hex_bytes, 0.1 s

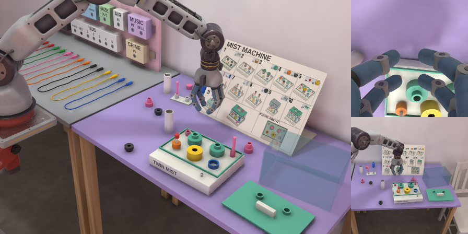R 126 744 1268, 0 100 0, 86 0 -51, 21, tips 18 -19 146, 18 18 147, -18 18 146, -18 -18 147. Base. Camera 1634, 1 53 85, 100 -3 0

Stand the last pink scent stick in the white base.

8B8715811800800800D4E800800800800800800800800800800800800800800800
